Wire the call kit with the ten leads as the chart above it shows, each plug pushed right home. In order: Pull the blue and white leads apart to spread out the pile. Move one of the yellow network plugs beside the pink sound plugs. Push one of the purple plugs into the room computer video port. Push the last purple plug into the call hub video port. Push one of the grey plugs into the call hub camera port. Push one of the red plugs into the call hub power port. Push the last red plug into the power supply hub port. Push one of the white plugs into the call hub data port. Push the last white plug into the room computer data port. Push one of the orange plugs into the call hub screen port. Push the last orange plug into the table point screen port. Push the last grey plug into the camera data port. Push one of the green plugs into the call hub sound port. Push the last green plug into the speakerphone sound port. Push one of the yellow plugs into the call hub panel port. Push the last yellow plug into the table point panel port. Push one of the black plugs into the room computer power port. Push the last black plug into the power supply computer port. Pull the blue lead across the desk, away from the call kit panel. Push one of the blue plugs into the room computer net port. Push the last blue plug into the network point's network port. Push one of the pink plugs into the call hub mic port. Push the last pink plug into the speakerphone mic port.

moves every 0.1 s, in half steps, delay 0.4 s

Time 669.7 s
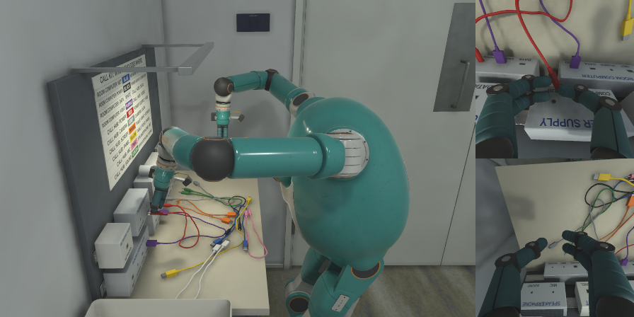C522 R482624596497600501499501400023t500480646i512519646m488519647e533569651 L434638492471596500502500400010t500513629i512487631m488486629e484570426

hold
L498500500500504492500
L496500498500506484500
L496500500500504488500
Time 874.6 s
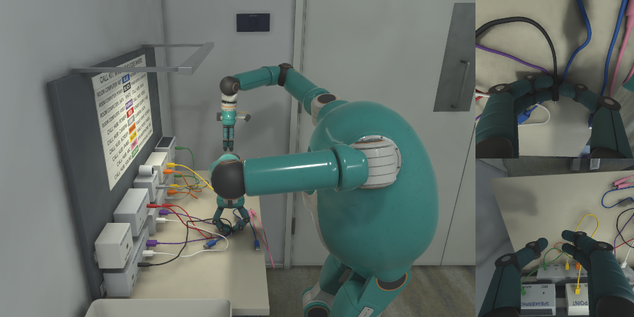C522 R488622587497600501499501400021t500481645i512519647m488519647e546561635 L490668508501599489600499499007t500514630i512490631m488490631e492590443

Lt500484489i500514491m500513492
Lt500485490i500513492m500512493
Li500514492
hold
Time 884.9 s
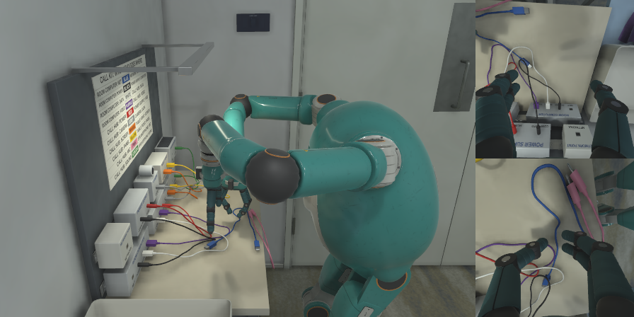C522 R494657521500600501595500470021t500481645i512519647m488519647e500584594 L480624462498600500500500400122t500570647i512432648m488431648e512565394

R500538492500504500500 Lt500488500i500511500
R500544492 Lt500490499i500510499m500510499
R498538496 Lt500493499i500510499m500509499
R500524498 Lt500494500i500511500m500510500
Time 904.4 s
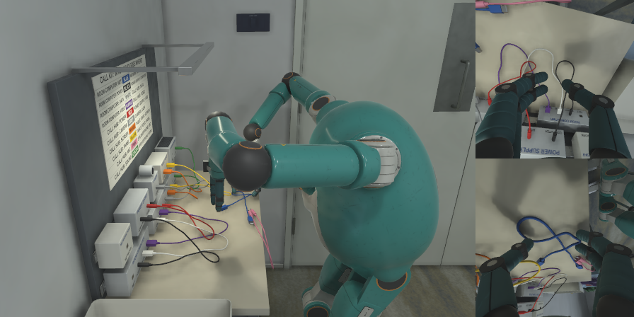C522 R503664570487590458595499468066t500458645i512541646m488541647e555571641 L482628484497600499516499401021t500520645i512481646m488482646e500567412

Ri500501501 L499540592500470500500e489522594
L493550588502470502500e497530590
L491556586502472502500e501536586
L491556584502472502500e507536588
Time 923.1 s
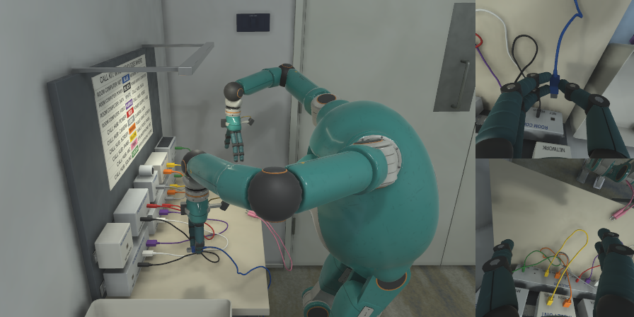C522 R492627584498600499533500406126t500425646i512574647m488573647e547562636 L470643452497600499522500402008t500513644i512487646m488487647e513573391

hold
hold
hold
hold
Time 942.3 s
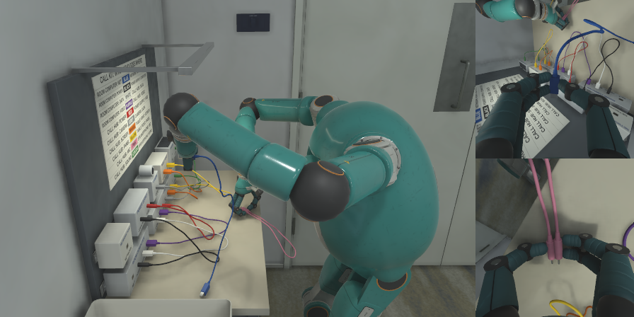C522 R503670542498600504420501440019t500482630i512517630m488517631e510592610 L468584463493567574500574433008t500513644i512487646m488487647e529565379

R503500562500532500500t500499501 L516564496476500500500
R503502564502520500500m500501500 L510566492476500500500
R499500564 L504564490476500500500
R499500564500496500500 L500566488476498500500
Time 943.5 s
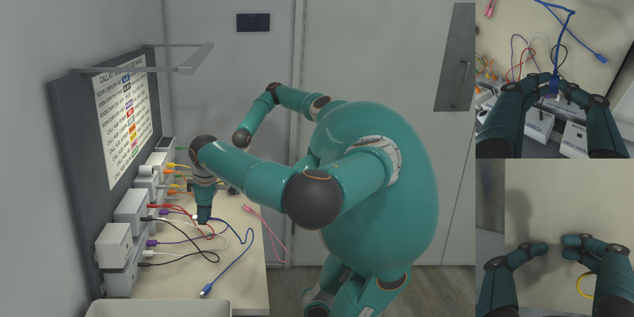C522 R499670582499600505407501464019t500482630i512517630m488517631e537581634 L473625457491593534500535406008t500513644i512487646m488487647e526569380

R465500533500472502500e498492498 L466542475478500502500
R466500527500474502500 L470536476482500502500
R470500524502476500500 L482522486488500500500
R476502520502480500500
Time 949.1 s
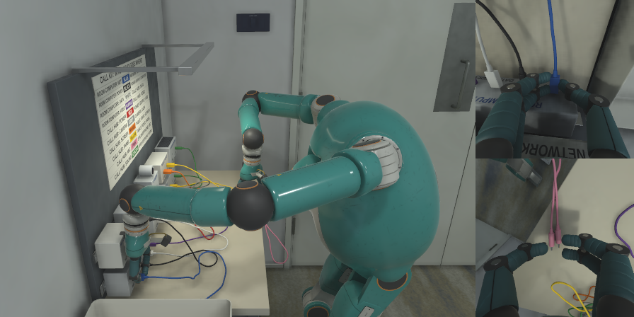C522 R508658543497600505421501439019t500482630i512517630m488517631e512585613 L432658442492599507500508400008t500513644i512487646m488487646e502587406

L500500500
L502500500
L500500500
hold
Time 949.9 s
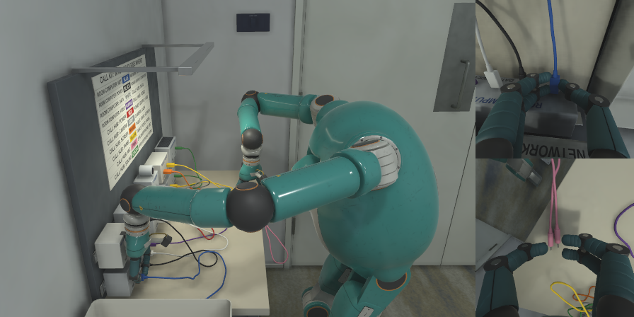C522 R507658543497600505421501439019t500482630i512517630m488517631e512585613 L432658442491599507500508400008t500513644i512487646m488487647e502586405

Lt500502500i500498500m500498500
Lt500503500i500497500m500497500
Li500497500m500497500
Lt500502500m500497500
Lt500501500m500497500
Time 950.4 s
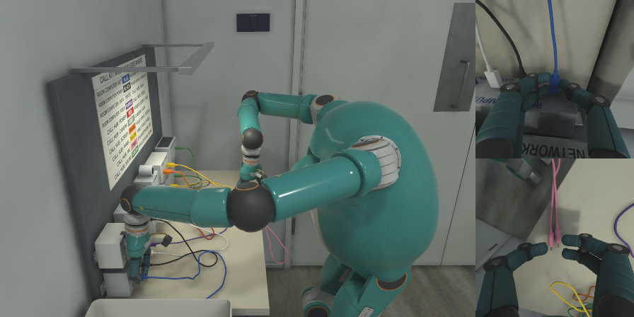C522 R507658543497600505421501439019t500482630i512517630m488517631e512585613 L432658442490599508500508400012t500515645i512486646m488486647e503586405

Lm500497500
Lm500497500
hold
Lm500497501
Lm500497501
L502496500m500497501
L518478500
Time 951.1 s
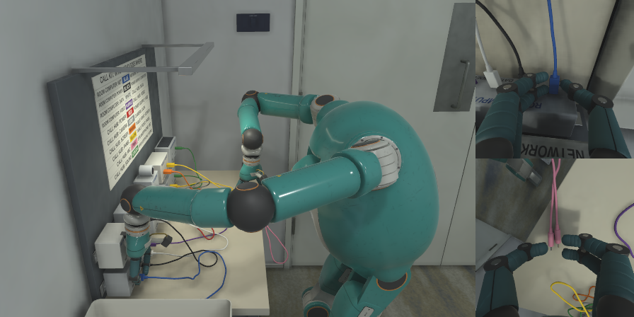C522 R507658543497600505421501439019t500482630i512517630m488517631e512585613 L432658442490599507501508400018t500517645i512482647m488483646e503586405

L536458497
L560456495500498500500
L576466493500490498500t500501501i500499500m500501500
L572482491498470496500t500502501
L556494491498450496500e524478472
Re498494500 L548502491498442496500e518482480
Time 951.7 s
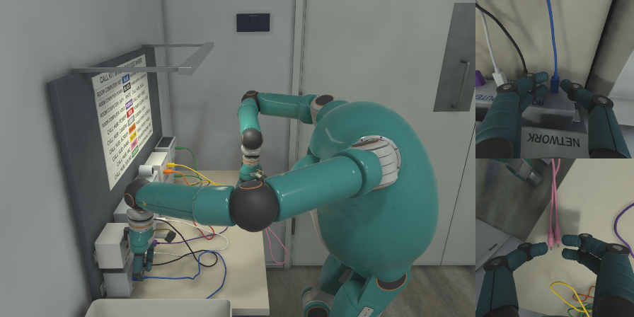C522 R507658543497600505421501439019t500482630i512517630m488517631e512585613 L435653442490599507501508400019t500517645i512482647m488481647e505583401

L546504491500440494500e516488484
L548506491500438494500
L548508489500438494500
L546508489500438494500
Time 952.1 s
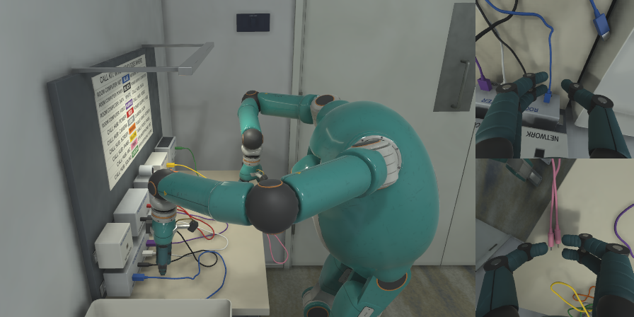C522 R507658543497600505421501439019t500482630i512517630m488517631e512585613 L450649440490599504521506402020t500519646i512482647m488481647e512578391

L544508489500438496500
L546508491500438496500
L546508489502438494500
L546506489502440494500e520492484
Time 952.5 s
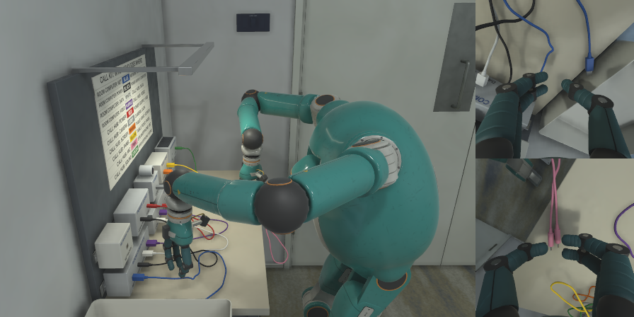C522 R507658543497600505421501439019t500482630i512517630m488517631e512584613 L460650438493600499562504422021t500519646i512482647m488482647e516576388

L544506489502444496500e520490484
L526504494502464498500
hold
hold
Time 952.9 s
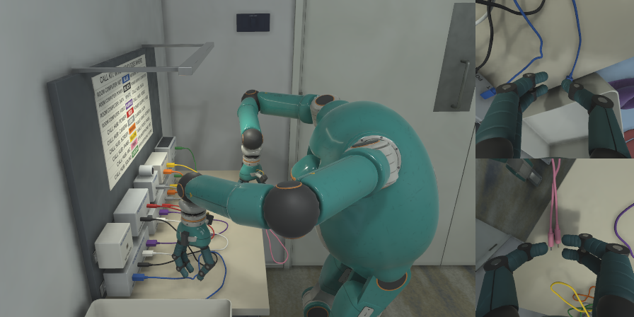C522 R507658543497600505421501439019t500482630i512517630m488517631e512584613 L470651436497600497590501457021t500519646i512482647m488482647e520576384

hold
hold
R498504502494476504500t500498500i500502501m500502500 L502508498500514500500
R496506506490452508500 L504514496502528500500
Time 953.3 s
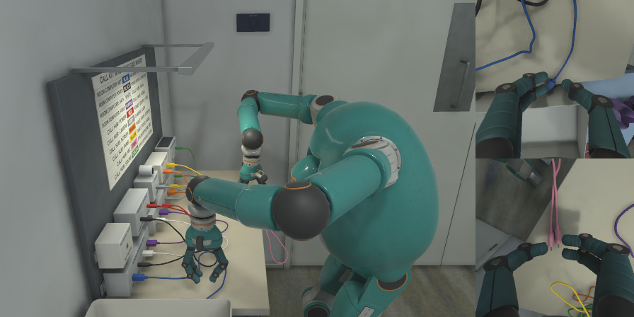C522 R507658543497600505421501439019t500482630i512517630m488517631e512584613 L476652434500600497599499483021t500519646i512482647m488482647e522575381

R496508508488442508500t500498500 L506518494502534498500
R496508508486442506500i500501500 L506516494502534500500
R496508508486442504500 L504518494502534500500
R496508508486442504500 L504518494502532498500
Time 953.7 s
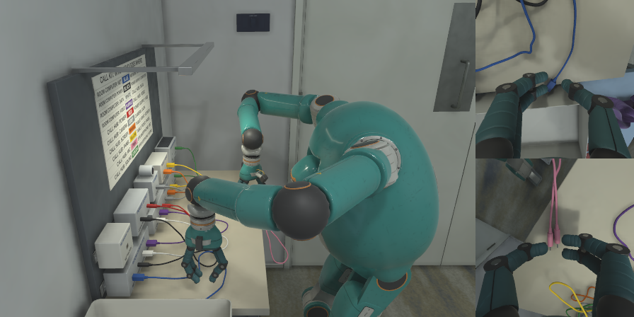C522 R507658543496600503425499434019t500481630i512518630m488518631e512584614 L476653434500600497598499479021t500519646i512482647m488482647e523575381

R494508508484442502500e534484529 L504524494500528498500
R492508508484442500500 L506528494500522500500
R492506508484442500500 L504534496502512500500
R494508508486442498500 L502536498
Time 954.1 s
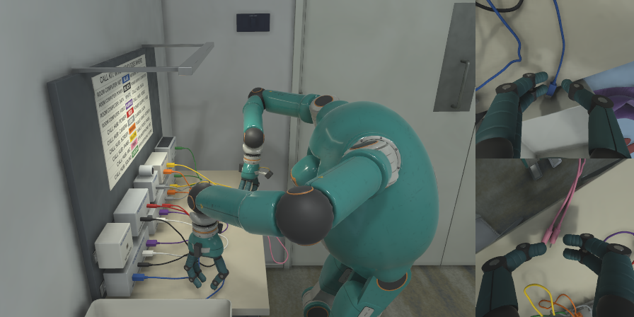C522 R506660545493599491459488409023t500480630i512519631m488519631e519583622 L477657433500600499589499455021t500519646i512482647m488482647e524577380

R492508508486442496500 L500524500
R492508508486442494500
R492508506486442494500
R492508504488444494500 Lm500499500
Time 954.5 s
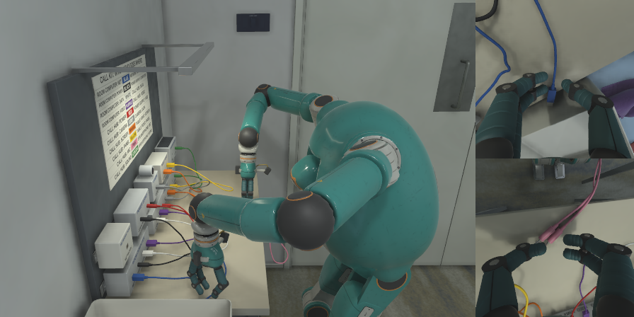C522 R505661546499597477501477403023t500480630i512519631m488519631e526581627 L478663432501600500581499442021t500519646i512482647m488482647e524579380

R494506502492464496500
hold
hold
R500498500 Lm500499500
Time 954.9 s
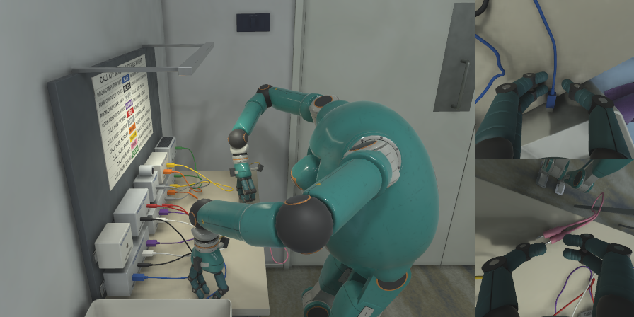C522 R504663548515594470539466414023t500480630i512519631m488519631e527582628 L478665432501600500581499442021t500520646i512482647m488482647e524581380

Lt500501500
hold
hold
R500510500 Lt500495500i500505500m500505500
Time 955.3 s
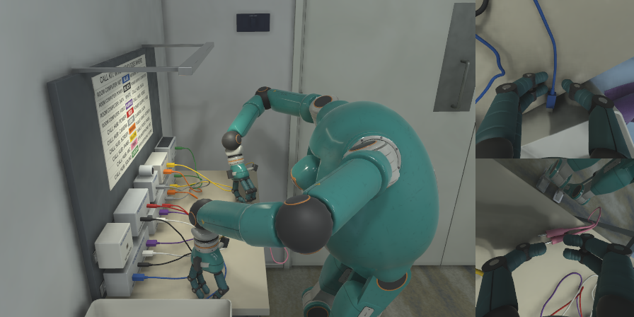C522 R503664548521593469551462423023t500480630i512519631m488519631e525584627 L478665432501600500581499442021t500519646i512482647m488482647e524581380

R502518498
R502520498 Li500505500m500505500
R500518500 Lt500495500i500505500m500505500
R506512502 Lt500495500i500505500m500505500
R514504504 Lt500495500i500505500m500505500
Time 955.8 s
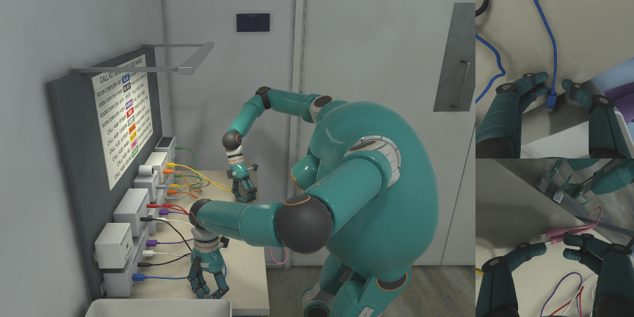C522 R503664548521593469551463423023t500480630i512519631m488519631e525584627 L478665432501600500581499442020t500519645i512482647m488482647e524581380

R520502504 Lt500495500i500505500m500505500
R522502506 Lt500495500i500505500m500505500
R522502506e508492506 Lt500495500i500505500m500500499
R518502504t500499501 Lt500494500i500505500
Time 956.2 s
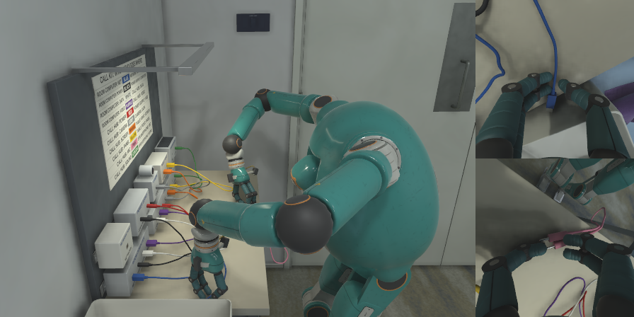C522 R504667548521593469551463423022t500480629i512519631m488519631e525586627 L478665432501600500581499442007t500513645i512489647m488488647e524581380

R506502494500500498500 Lt500494499i500506499m500500499
R496504482 Lt500493499i500506499m500501500
R496504474 Lt500491496i500507497m500505498
R500502472t500499500 Li500507497
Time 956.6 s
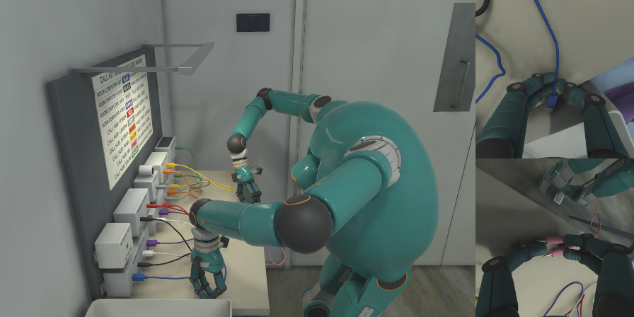C522 R508667549521593469551463423022t500480629i512519631m488519631e527585628 L478665432501600500581499442001t500510646i512494647m488491647e524581380

R499502468 Lt500491496
R495504464 Li500507497
R491502464
R487502466t500499501
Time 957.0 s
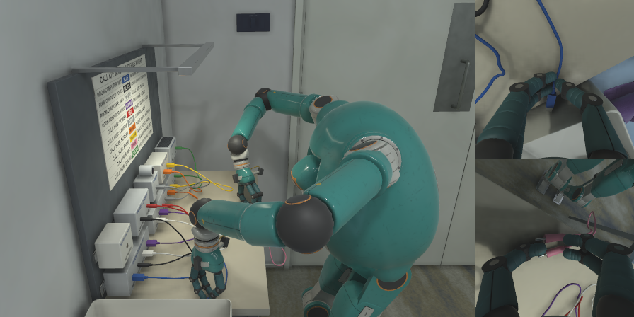C522 R508667546521593470551463422023t500480630i512519631m488519631e525585627 L478665432501600500581499442000t500508647i512495648m488489647e524580380

R482502470
R478502476
R476502480
R476502484
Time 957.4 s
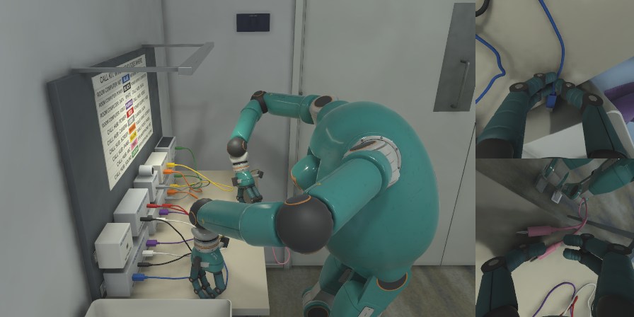C522 R508667539521593470551463422023t500479629i512519631m488519631e520588622 L478665432501600500581499442000t500508646i512495648m488490646e524581380

R486494490
R496484496
R504472502t500501500
R506468504t500501500e506474508
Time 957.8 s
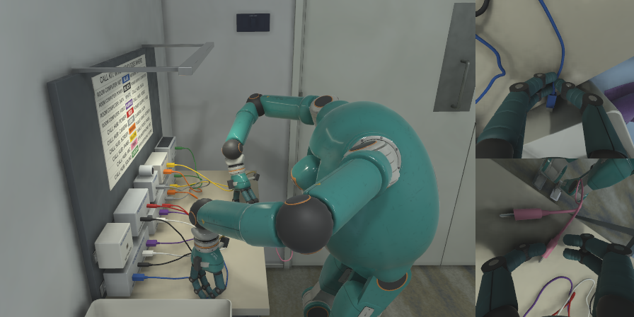C522 R503667534521593470551463422023t500479629i512519631m488519631e516589618 L478665432501600500581499442000t500508646i512495648m488490646e524581380

R504478504
hold
hold
hold
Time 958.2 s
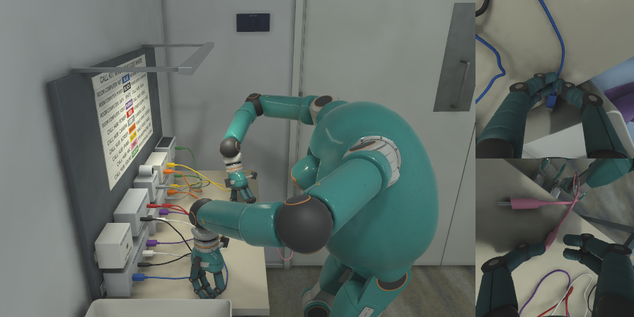C522 R502664533521593469551463423024t500479630i512519631m488519631e515588618 L478665432501600500581499442000t500508646i512495648m488490646e524581380

hold
hold
hold
R500500500506514504500 L510502512500502500500
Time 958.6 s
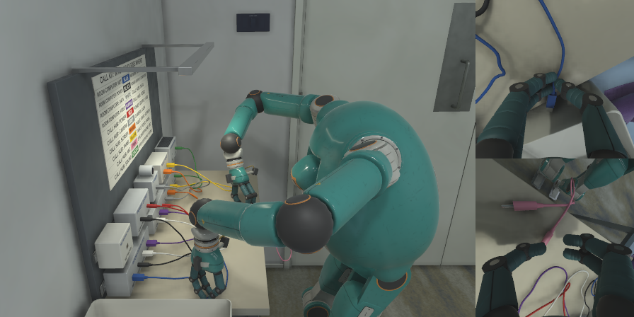C522 R503661534521593469551463423023t500479630i512519631m488519631e516585618 L478665432501600500581499442000t500508646i512495648m488490646e524580380

R500498500512526508500t500503498i500497499m500497499 L520500524500504500500
R500498500514530510500t500502500i500498500m500498500 L526500530500506500500
R500498500514530510500t500504498i500496499m500496499 L528500530m500504499
R502498500514530510500t500501500i500499500m500499500 L530498530500504500500
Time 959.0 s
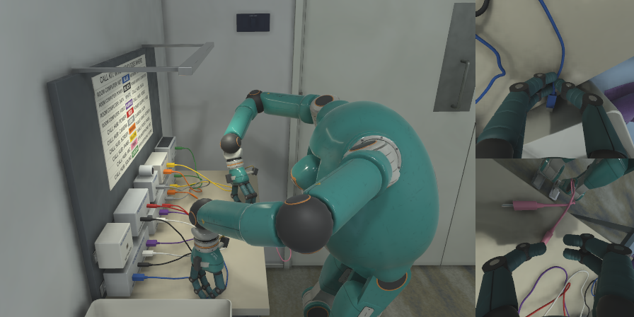C522 R503661534521593469551463423023t500479630i512519631m488519631e516585618 L478665432501600500581499442000t500508646i512495648m488490646e524580380

R502500500516532508500t500503499i500497499m500497499 L530500530500506500500
R502500500516532506500t500499501i500501500m500501500 L528502528
R500500500516530506500m500501501 L526504526500504500500e490500508
R500500500516530504500 L516504516
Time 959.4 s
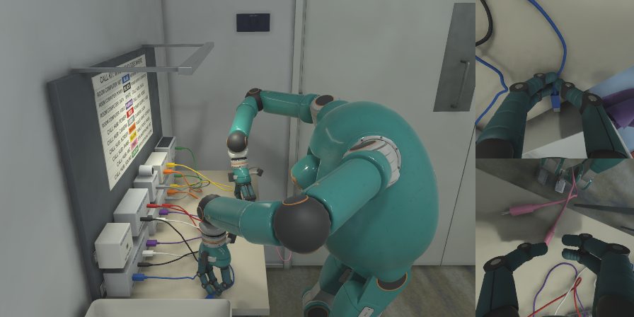C522 R502661534509596475536474411018t500482629i512517630m488517630e515583617 L483665437501600500579499439000t500507646i512495648m488491646e523581381

R502500498516532504500
R502500498518532504500
R500500500516528502500
R500500500510518500500
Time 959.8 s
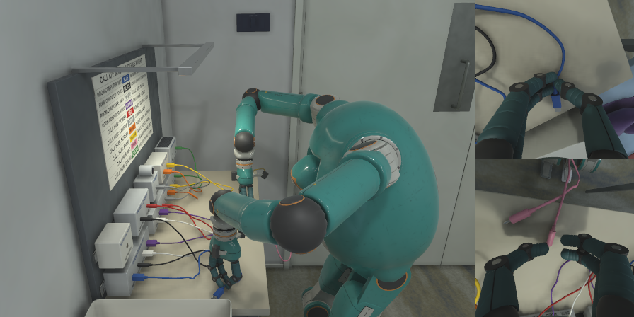C522 R502661534499599486515486402017t500483629i512517630m488516630e512583614 L489665443500600500577499436000t500507646i512495648m488491646e521581382

R500500500
hold
hold
hold
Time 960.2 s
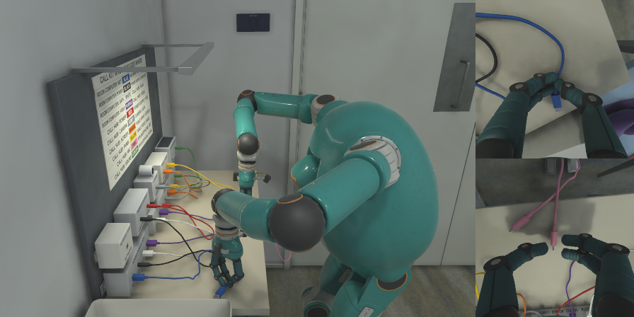C522 R502661534495600499493499400018t500482629i512517630m488517631e507583607 L490665444500600500577499436000t500507646i512495647m488491646e521581382

R502520500500506500500 Lt500494497i500505497m500502499
R502542500500512500500e498522494 Lt500502499i500497499m500497500
R502548500 Lt500510499i500489499m500492500
R502540500500504500500 Lt500513500i500487500m500490501
R502524500 Lt500512500i500489500
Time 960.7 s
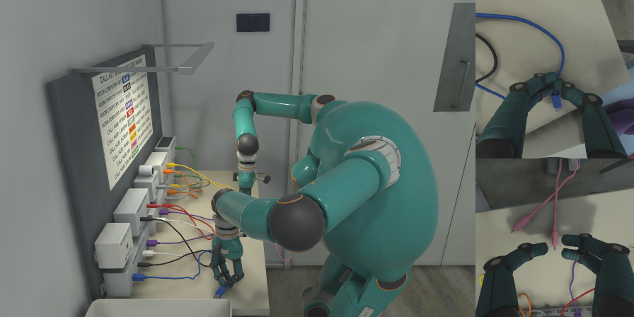C522 R502661535495600501490500400018t500482629i512517630m488517631e507583606 L490665444501600500577499436000t500507646i512495647m488491646e521581382

R500508500 Lt500510500
Ri500500501
Lt500502500
Lt500498500
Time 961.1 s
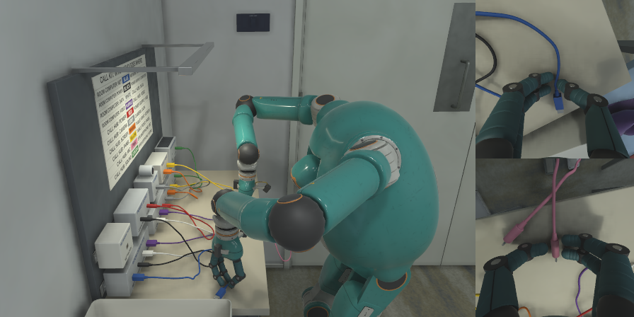C522 R503670535496600501484501401018t500482629i512517630m488517631e506588605 L490665444501600500577499436010t500514645i512487646m488485646e521581382

Rt500500501
Ri500500502 Lt500499500i500501500m500501500
Lt500493498i500507498m500507498
Lt500488495i500511496m500511496
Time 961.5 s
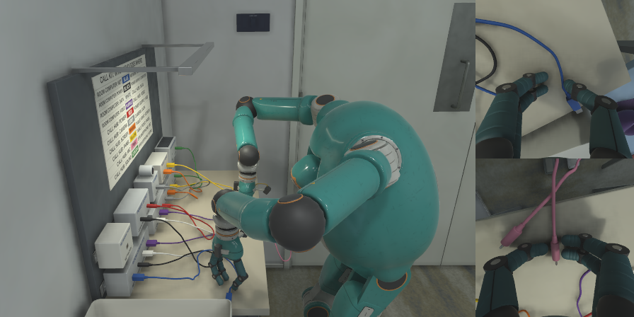C522 R503670535495600501484500401018t500482629i512517630m488517631e506589605 L490665444501600500577499436024t500523645i512482646m488482646e521581382

Ri500501502 Lt500500501i500498501m500498501
Li500494502m500494502
hold
Rt500499501 Lm500496501
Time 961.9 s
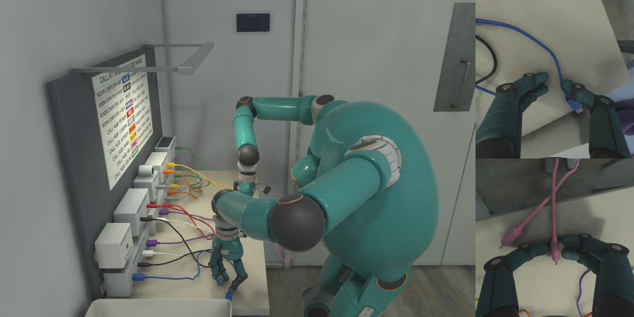C522 R503670535495600501484500401018t500482629i512517630m488517631e506589605 L490666444501600500577499436019t500520645i512483646m488484646e521581382

hold
Rt500502501i500498502m500497500 L500500500t500502500
Rt500505500i500495501m500495500 L502488500t500503501
Ri500495500m500495500 L502472498
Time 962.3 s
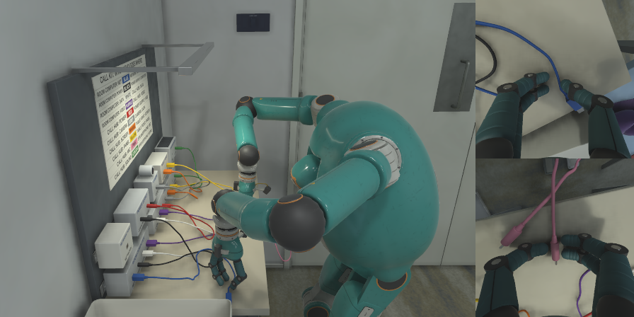C522 R503670535495600501484500401017t500482629i512516630m488517631e506589605 L490665444501600500577499436018t500518645i512483646m488483646e521581382

Rt500504500i500495500m500495500 L500468490500484500500t500500501
Rt500498500i500495500m500494499 L500476482498466500500t500499500
Rt500504497i500496498m500495497 L502486476498454500500
Rt500512491i500491494m500490493 L502490474498448500500
Rt500519486i500487491m500486490 L502492472498444502500
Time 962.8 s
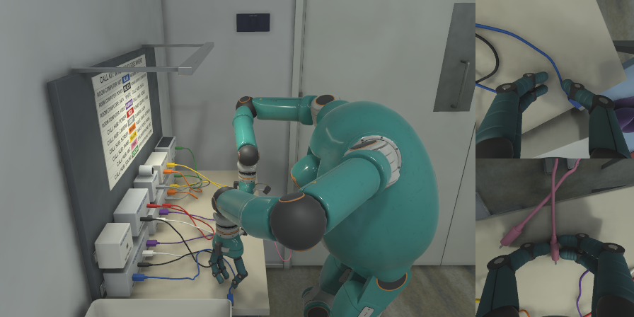C522 R503670534495600501484500401010t500486629i512512630m488513631e506589605 L490663444501600500577499436022t500521646i512482646m488482647e522580382

Rt500518487i500487492 L502494472498444502500
Rt500518488i500485492m500485491 L502496470498446500500
Rt500518488m500484491 L500496472498448500500
Ri500484491 L500496480498464500500e510488494
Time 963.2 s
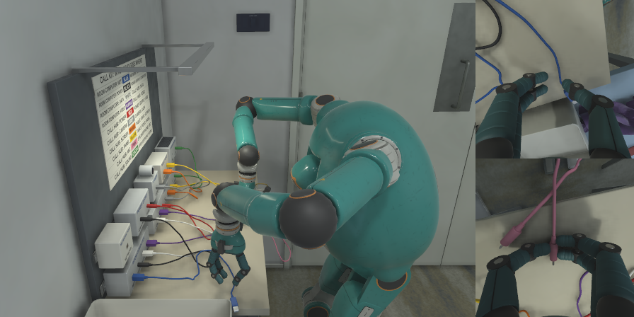C522 R503670535495600501484500401006t500487628i512509629m488509630e506589605 L490659439501600498593499463021t500520646i512482646m488481647e526577379

Rt500518487m500483490 L500498492500484500500
L500500500
hold
hold
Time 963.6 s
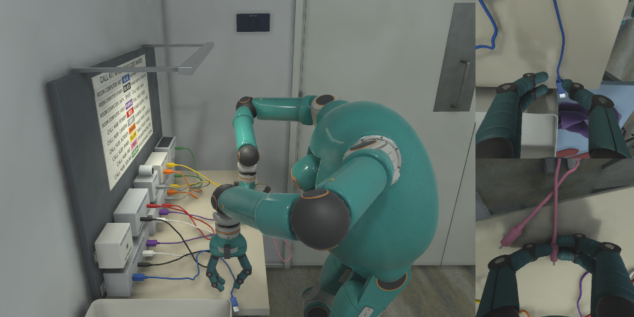C522 R503670535495600501484500401004t500489627i512509629m488510629e506589605 L491658433501600497600499502021t500520646i512482646m488481647e530576376

R490484502 L510516486500496500500
R478470506 L520532474500492500500
R464470509 L518540478500494500500
R458482511 L510538488
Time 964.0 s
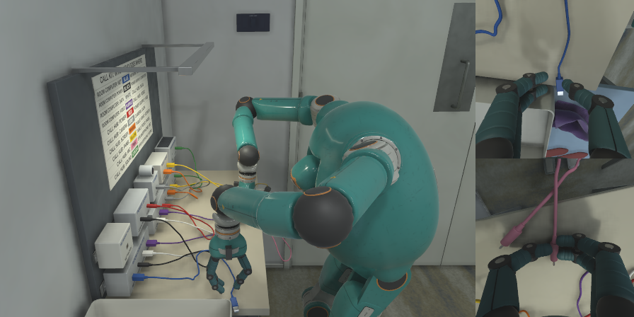C522 R503670535495600501484500401004t500489628i512509629m488509630e506589605 L491657432501600497600499510021t500520646i512482646m488481647e530575376

R454490511 L502524496500498500500
R452490511 L500508500
R452490511
R454492511
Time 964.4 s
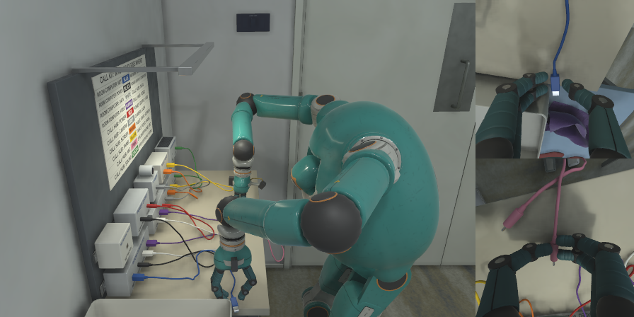C522 R498665536495600501484500401004t500489628i512509630m488509630e507586606 L494664428501600497599499514021t500520646i512482646m488481647e533576374

R456492511
R460492509t500520486i500484490m500483490e498488496
R474494504
hold
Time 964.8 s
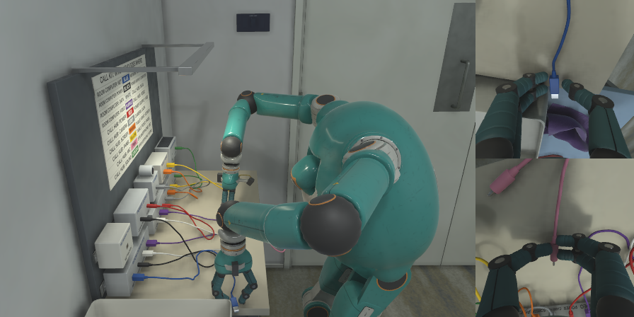C522 R488663538496600501484501401003t500489628i512509629m488509630e507584607 L494665428501600497599499514021t500520646i512482646m488481647e533577374

Rt500517488i500486492m500484491
Rt500514491i500488494m500486493
Ri500488493
Rt500515490
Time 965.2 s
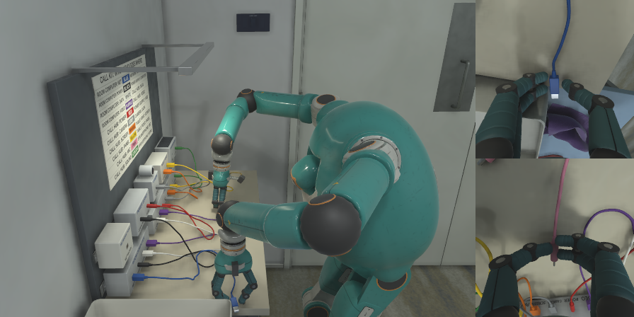C522 R481662540496600501484500401003t500489629i512509630m488510630e507582607 L494665428501600497599499514021t500520646i512482646m488481647e533577374

hold
hold
Lt500495500i500505500m500505500
hold
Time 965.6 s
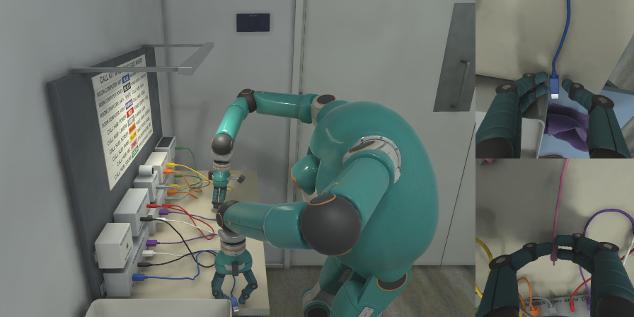C522 R481662540496600501484500401003t500489629i512508630m488509631e507582607 L494665428501600497599499514021t500520646i512482646m488481647e533577374

Lt500494500i500505500m500506500
Lt500495500i500505500m500506500
Lt500499500i500501500m500506500
Lt500492497i500505498m500506498
Lt500479489i500515493m500515492
Lt500467480i500524487m500524486
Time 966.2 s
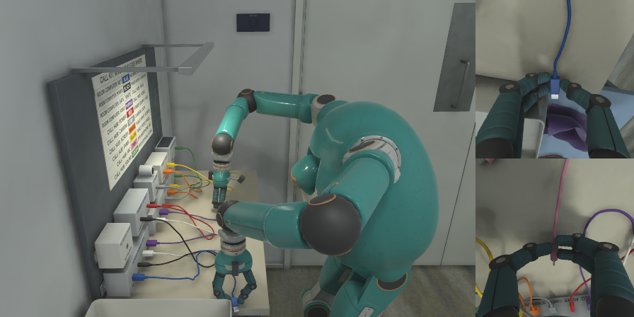C522 R481662540495600501484500401003t500489629i512508630m488509631e507582607 L494665428501600497599499514013t500516646i512485647m488486647e533577374

R500500500 Lt500466478i500526486m500526485
Lt500467479
Lt500468480i500526487
hold
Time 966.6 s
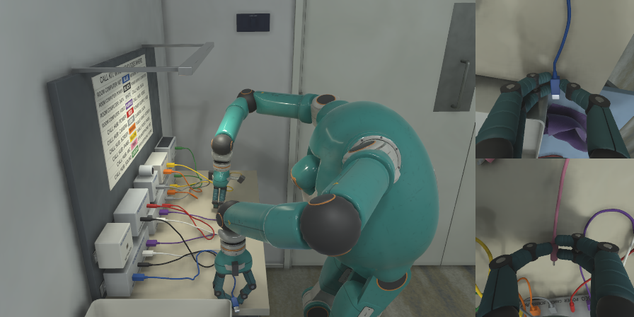C522 R481662540496600501484500401003t500489629i512508630m488509631e507582607 L494665428501600497599499514009t500514645i512487646m488489646e533577374

Lt500472485i500522490m500522489
R500490502 L498484504t500472484i500522489
R500470502 L492454510t500469482i500525488m500525487
R498456506 L482434516500514500500t500474486i500521490m500521490
R498454510 L476434518498540500500t500477488i500519491m500518491
